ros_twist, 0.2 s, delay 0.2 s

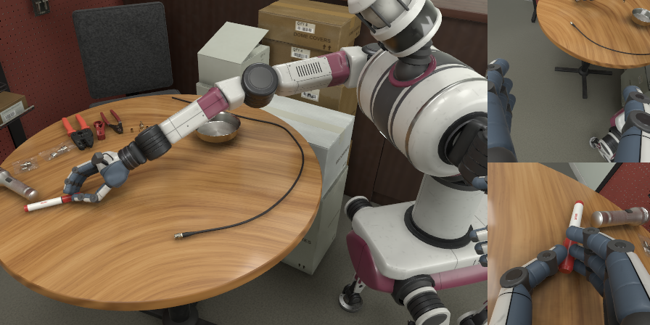R 1046 -124 775, 89 12 -44, 35 -79 50, 1, tips 0 -11 144, 23 6 146, 0 8 147, -23 10 147. L 370 406 1040, 69 -51 -52, -58 -81 2, 126, tips 0 76 145, 23 -74 147, 0 -74 147, -23 -74 147. Camera 829 780 1464, -19 -79 -58, -97 23 1

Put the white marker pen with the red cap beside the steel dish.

right_twist: {linear: {x: 0.009, y: -0.024, z: 0.000}, angular: {x: 0.00, y: 0.00, z: -0.15}}
right_gripper: {position: 0.001}
right_thumb: {thumb_x: 0.000, thumb_y: -0.009, thumb_z: 0.000}
right_index: {index_x: 0.000, index_y: 0.000, index_z: 0.000}
right_middle: {middle_x: 0.000, middle_y: 0.000, middle_z: 0.000}
right_ring: {ring_x: 0.000, ring_y: 0.000, ring_z: 0.000}
left_twist: {linear: {x: 0.000, y: 0.000, z: 0.000}, angular: {x: 0.00, y: 0.00, z: 0.00}}
left_gripper: {position: 0.126}
left_thumb: {thumb_x: 0.000, thumb_y: 0.000, thumb_z: 0.000}
left_index: {index_x: 0.000, index_y: 0.000, index_z: 0.000}
left_middle: {middle_x: 0.000, middle_y: 0.000, middle_z: 0.000}
left_ring: {ring_x: 0.000, ring_y: 0.000, ring_z: 0.000}
